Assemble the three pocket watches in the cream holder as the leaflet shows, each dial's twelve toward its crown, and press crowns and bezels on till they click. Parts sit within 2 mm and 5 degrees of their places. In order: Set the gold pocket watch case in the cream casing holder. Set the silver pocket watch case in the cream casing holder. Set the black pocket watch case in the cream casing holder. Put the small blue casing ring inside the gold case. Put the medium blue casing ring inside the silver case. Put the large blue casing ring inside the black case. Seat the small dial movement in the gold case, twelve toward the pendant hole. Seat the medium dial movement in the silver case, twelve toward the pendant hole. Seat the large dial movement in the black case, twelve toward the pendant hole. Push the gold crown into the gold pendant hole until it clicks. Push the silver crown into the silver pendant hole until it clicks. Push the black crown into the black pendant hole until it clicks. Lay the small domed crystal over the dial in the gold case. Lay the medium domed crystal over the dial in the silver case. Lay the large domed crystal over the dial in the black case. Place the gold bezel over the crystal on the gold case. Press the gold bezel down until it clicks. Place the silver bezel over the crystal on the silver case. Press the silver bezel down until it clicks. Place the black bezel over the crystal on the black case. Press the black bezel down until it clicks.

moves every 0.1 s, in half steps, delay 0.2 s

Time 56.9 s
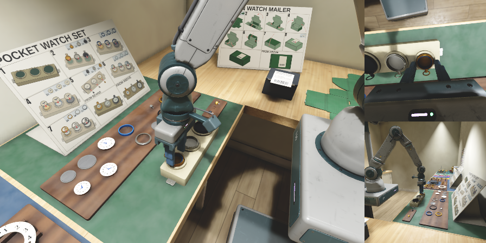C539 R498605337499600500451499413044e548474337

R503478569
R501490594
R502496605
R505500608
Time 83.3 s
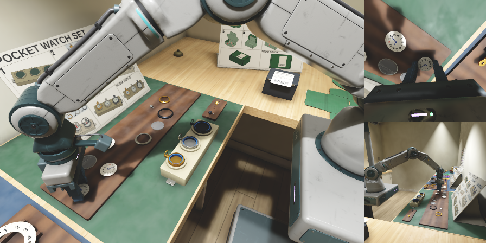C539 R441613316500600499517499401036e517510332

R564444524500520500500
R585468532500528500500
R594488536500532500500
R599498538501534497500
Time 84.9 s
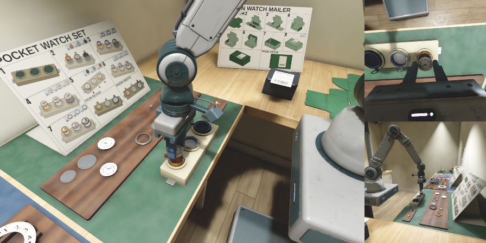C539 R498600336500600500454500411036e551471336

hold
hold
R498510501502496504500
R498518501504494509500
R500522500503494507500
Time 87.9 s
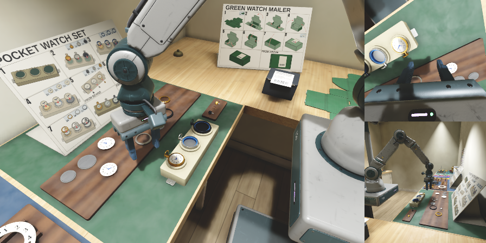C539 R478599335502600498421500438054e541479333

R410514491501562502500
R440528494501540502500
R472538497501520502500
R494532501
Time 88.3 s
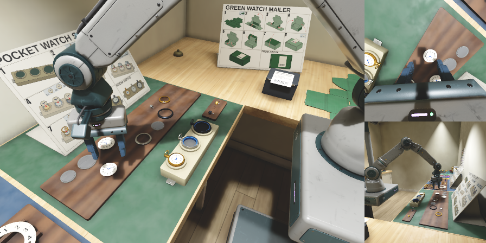C539 R455601332501600499401501488054e528491327

R498522501
hold
hold
hold
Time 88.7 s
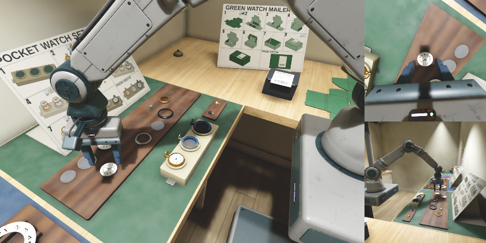C539 R453607332501600499400501493054e524497326

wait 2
R502510499
R502520499
R500528500500498500500
R500528500
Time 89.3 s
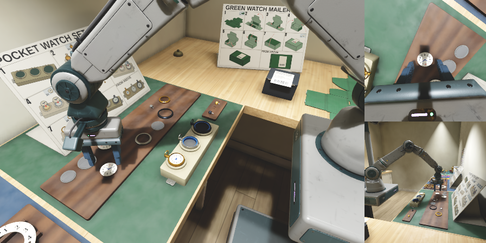C539 R453607332500600499400500493054e524497326

R500524500
R500516500
R500508500
hold
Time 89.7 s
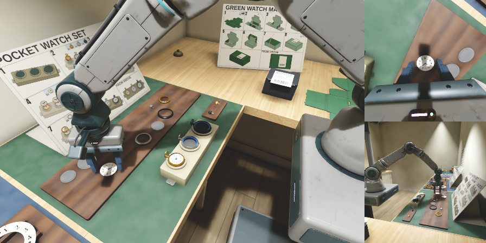C539 R453613332501600499400500492054e522500326

R500502500
R500500500500500500485
hold
hold
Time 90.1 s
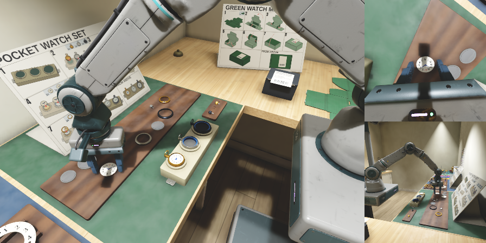C539 R453614332500600499400500492054e522501326

hold
R500500500500500500496
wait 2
R500490500
R501478502
R503452503500498500500
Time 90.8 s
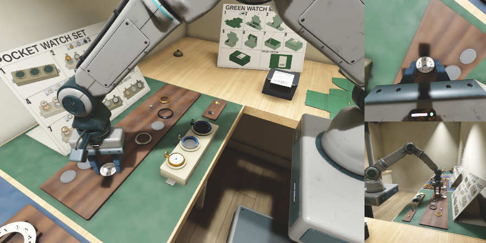C539 R453614332501600499400500492042e521501326

R513430505500494500500
R537428514500482500500
R561444523500468500500
R580468531500458500500
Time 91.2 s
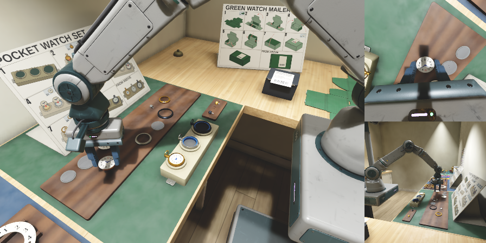C539 R454606333500600499400500490042e525495327

R591486535500452500500
R596498537500450500500
R596500537500450500500
R596500537499450498500
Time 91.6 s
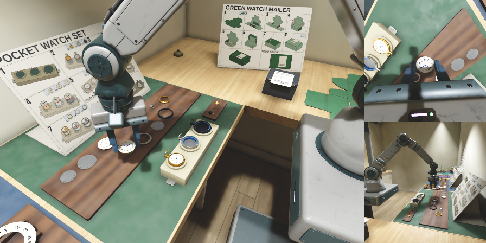C539 R469598338500600499407499463042e537482332

R597500535501450497500
R595500536502450499500
R593500535500452500500
R580502530500458500500
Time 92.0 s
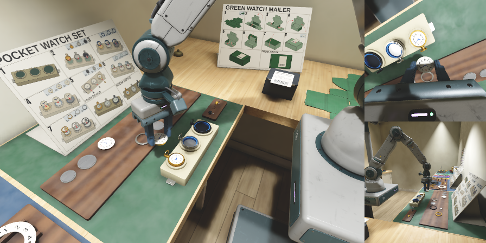C539 R489598346500600499426499433042e548474339

R562506525500468500500
R534514513502480499500
R515520504
R503518501
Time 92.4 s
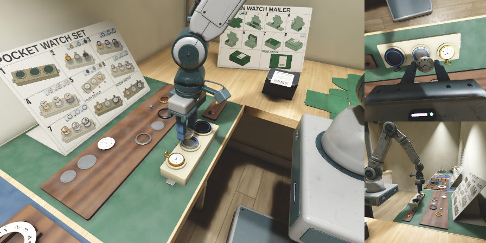C539 R504598351499600499447499415042e557469343

R500510500
R500504500
hold
hold
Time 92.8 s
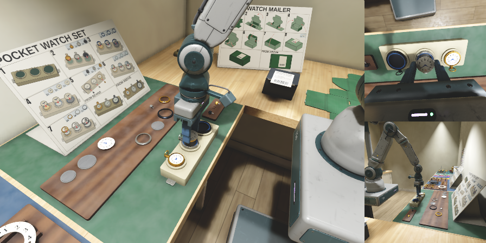C539 R508602352500600500453500412042e556470344

hold
R500508500502502504500
R500518500503506507500
R500520500
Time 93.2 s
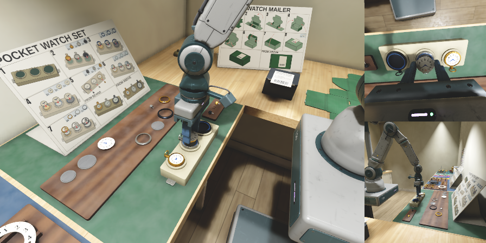C539 R508602352500600500452500412042e556470344

R500516500502502504500
R500510500
R502504499500500500500
R502502499496500495500
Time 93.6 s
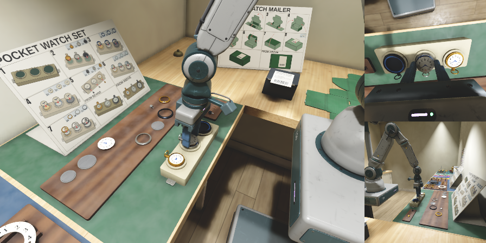C539 R507606352496600501450499413042e554471343

R500502500494500492500
R499504503494500492500
R500504500497500493500
hold
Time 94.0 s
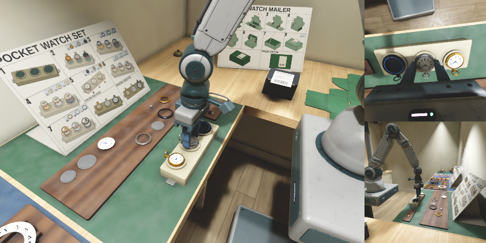C539 R508607352500600499450499413042e552472345

R500500500499500498510
R500500500500500500507
hold
hold
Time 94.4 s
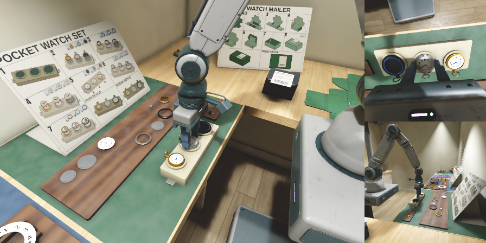C539 R508607352502600498450499413052e551473346

hold
hold
R500492500
R500484500
R496472502500496500500
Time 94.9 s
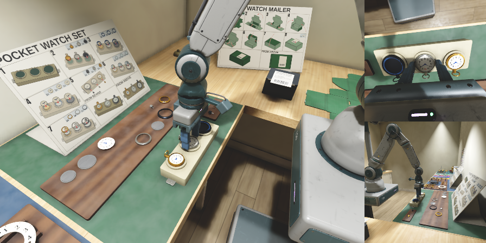C539 R508607352502600498450499413049e551473346

R487464501500490500510
R461466502500476500500
R434478504498458501500
R410492506498442501500
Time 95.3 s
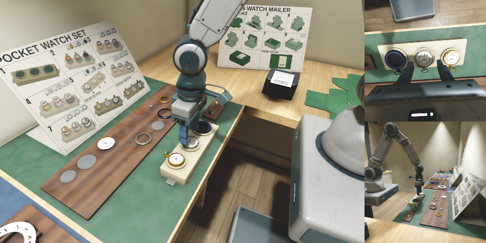C539 R506601352502600498454499411059e555471345

R398498507499436503500
R395500506501432502500
R394500504501432502500
R395500506499432503500
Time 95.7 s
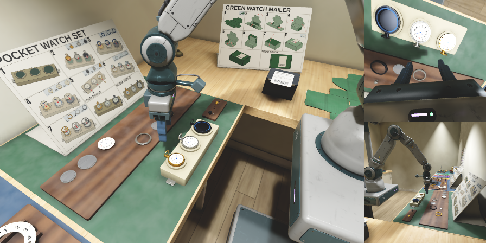C539 R487599354502600498494498400059e548476349

R395500506499432503500
R395502506499432503500
R396502504500434504500
R405506504502440504500
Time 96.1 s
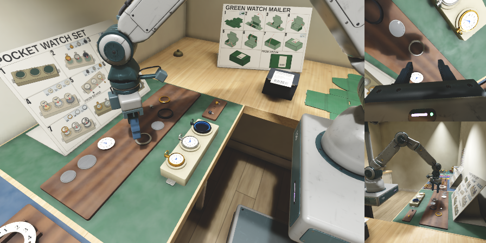C539 R465599355502600498542498409059e537487355

R418512504502448504500
R446528503501464502500
R472536502499482503500
R492532502
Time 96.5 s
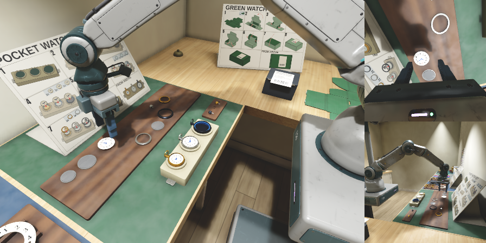C539 R449600356501600499572499431059e527502358

R498518501
R502510499
hold
hold
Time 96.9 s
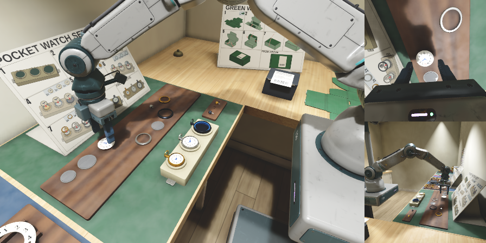C539 R445606356500600498577499437059e523507359

hold
hold
R500508500
R499518503502498499500
R499528503
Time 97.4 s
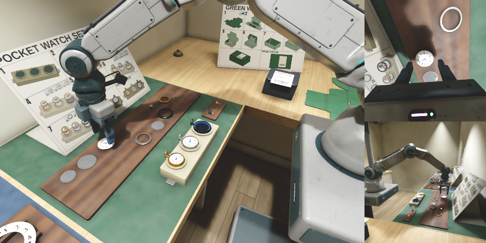C539 R445607356500600498577499436059e523507359

R498530501
R500524500
R500516500
R500508500
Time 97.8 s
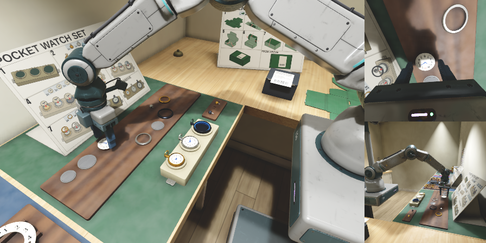C539 R445612356500600499578499437059e522510359

hold
hold
R501500502500500500486
hold
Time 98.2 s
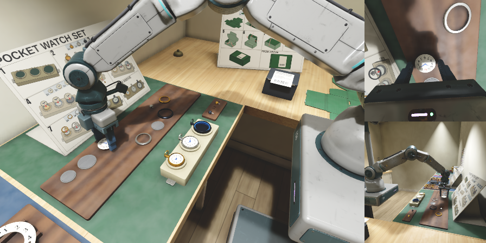C539 R445614356500600499578499437059e521511359

hold
hold
R502500499500500500496
hold
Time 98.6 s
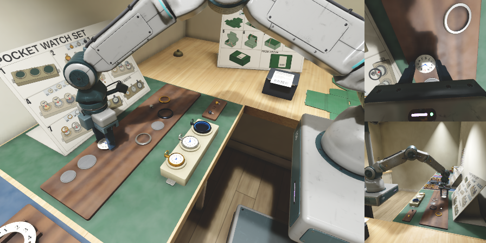C539 R445614357500600499578499437048e521511359

hold
hold
R500490500
R500478500
R504452500500502500500
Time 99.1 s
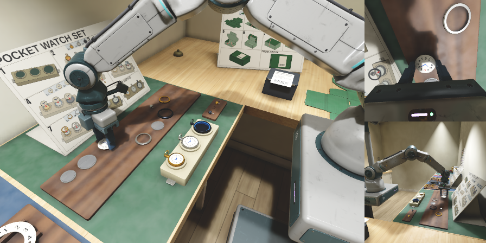C539 R445614357500600499578499437048e521511359

R510436502500506500500
R510452502
R504482500
hold
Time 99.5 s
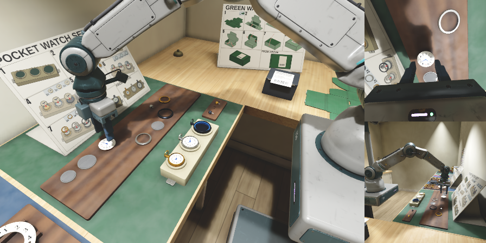C539 R446605357500600499577499436044e524506359

R500500500500500500515
R500502500
R500506500
R499516498
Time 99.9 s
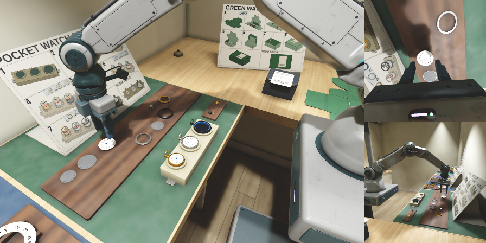C539 R446603357500600499576499435059e525504358

R498522496
R497534497500498500500
R497542497
R499540498
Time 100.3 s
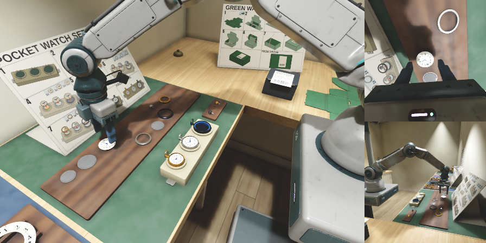C539 R446607356500600499576499435059e524506358

R499526498
R500514500
R500506500
hold
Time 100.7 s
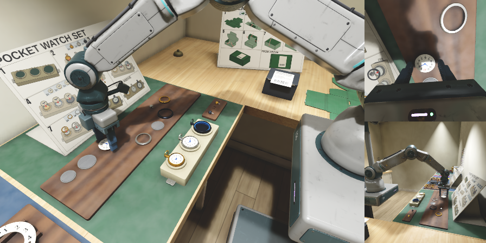C539 R446613356500600499577499436059e522510358

R500500500
hold
R500500500500500500486
hold
hold
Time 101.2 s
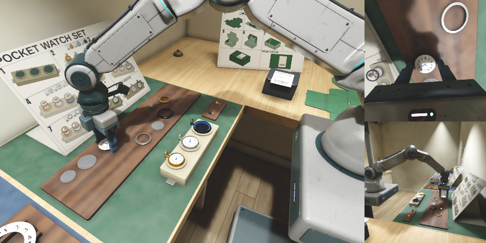C539 R446614356500600499577499436057e521511358

hold
R500492500500500500496
R501478502
R505450502500502500500
R514430502500506500500
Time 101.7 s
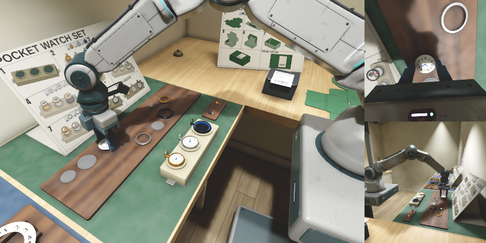C539 R446614356500600499577499436048e522510358

R539430509500520500500
R568446515500534500500
R591468520497546499500
R603486519497550499500
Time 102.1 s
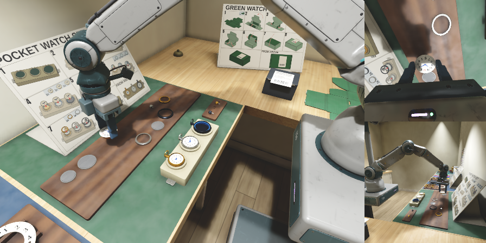C539 R451601357500600500570500429048e527501358

R607498522499554498500
R607500522499554498500
R607498522499554498500
R607498522500552500500
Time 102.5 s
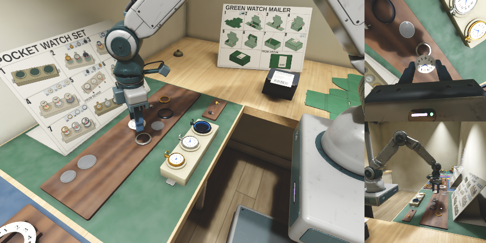C539 R472598361500600499540499408048e540486358

R607500522502552499500
R608500521501552497500
R606498520499552498500
R603498519499552498500
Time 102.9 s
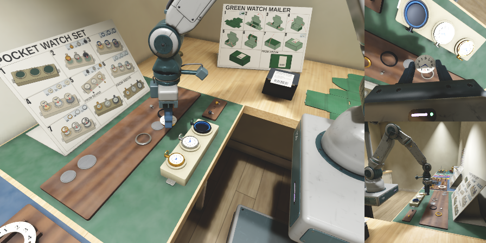C539 R491598365499600499508499400048e551475355

R590502518500546500500
R570508514500534500500
R539514509499520498500
R517518503
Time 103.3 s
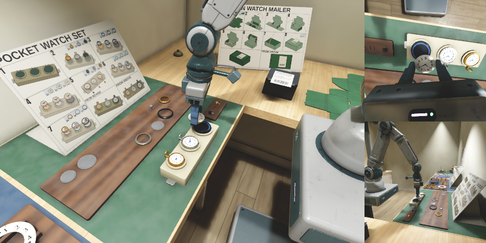C539 R514598369499600499469499405048e562468352

R503518501
R500512500
hold
hold
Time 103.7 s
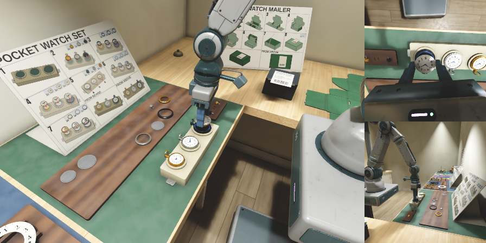C539 R517602370500600499464499407048e562469353

hold
R498510501503500507500
R498518501506498513500
R500520500
R500514500502500504500
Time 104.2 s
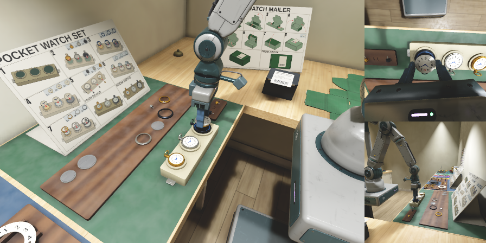C539 R517602370500600499464499407048e561469353

R502510499
hold
R501502497498500496500
R499502498496500491500
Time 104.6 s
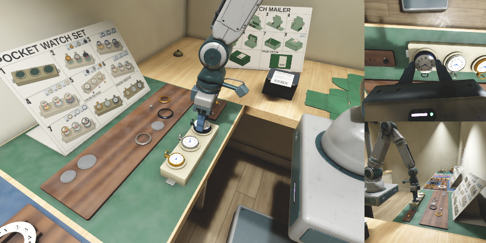C539 R517606370494600502464500407048e560470354

R498502501496500491500
R498502501497500493500
hold
R500500500499500498510
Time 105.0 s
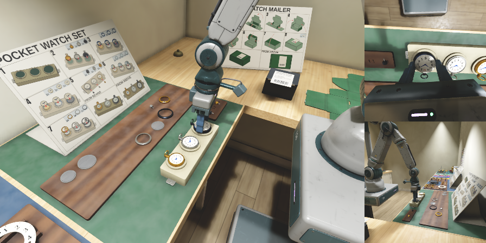C539 R517607369499600500464499407048e558471355

R502500499500500500507
hold
R500500500
hold
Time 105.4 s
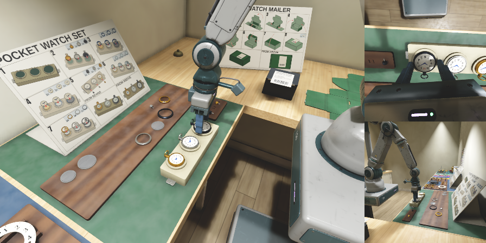C539 R517607369500600499464499407055e558472355

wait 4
R500494500
R501486502
R502472505
R506462513500500500470
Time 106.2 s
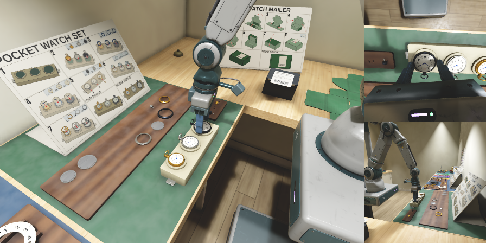C539 R517607369500600499464499407055e558471355

R516466541500504500500
R526478572500508500500
R535490596500512500500
R540496607500512500500
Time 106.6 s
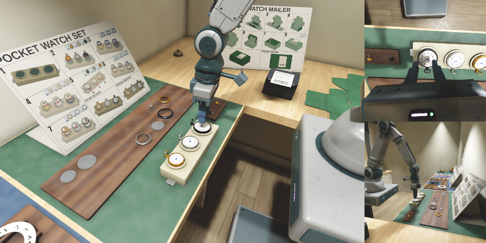C539 R518601371500600499464499407032e563468354

R544500610500512500500
R544502610502512499500
R539506601502512499500
R533512586501510502500
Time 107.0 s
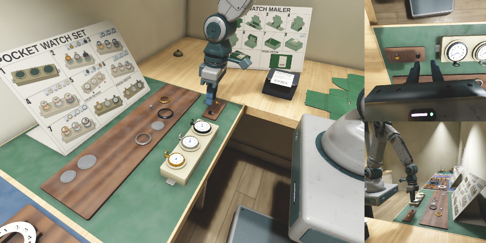C539 R525599391500600499457499410025e568469363

R521526556501506502500
R511538528
R502534508
R501522502
